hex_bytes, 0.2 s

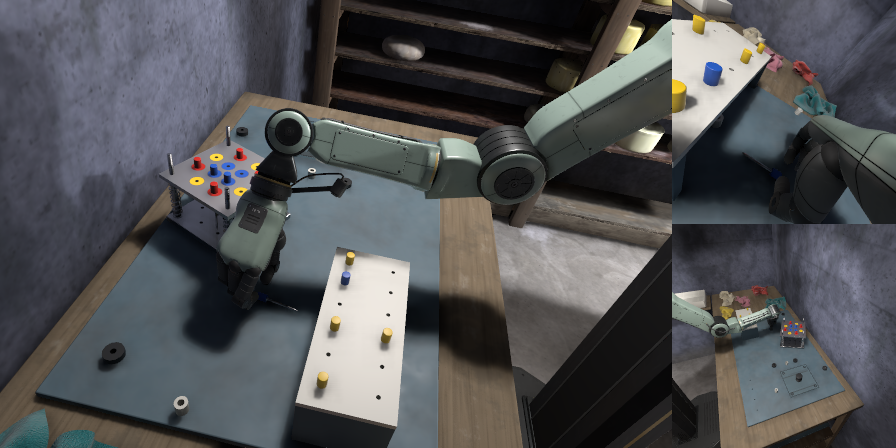R -59 583 482, 0 100 -1, -40 0 -92, 11, tips 22 35 129, 24 78 130, 8 52 90, -13 49 80. Base. Camera 1493, 8 66 75, 99 -12 0

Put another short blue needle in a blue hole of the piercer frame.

7FA7FD8A08107EF7E6E81800800800800800800800800800800800800800800800
